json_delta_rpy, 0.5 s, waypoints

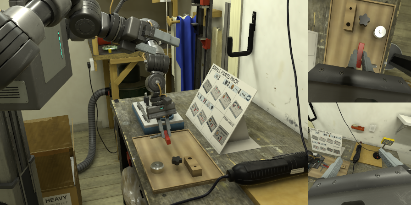R 514 -237 534, 82 37 -43, 53 -78 34, 110. L 503 89 107, 19 -31 -93, -96 -27 -10, 15. Camera 549 -1079 722, -7 92 -38, 100 6 -4

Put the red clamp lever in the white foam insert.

{"right": {"position": {"x": 0.5, "y": 0.3, "z": -0.1}}, "left": {"position": {"x": -10.8, "y": 135.7, "z": 0.3}, "rotation": {"roll": 4.1, "pitch": -5.9, "yaw": 33.4}, "grip": 0.00}}
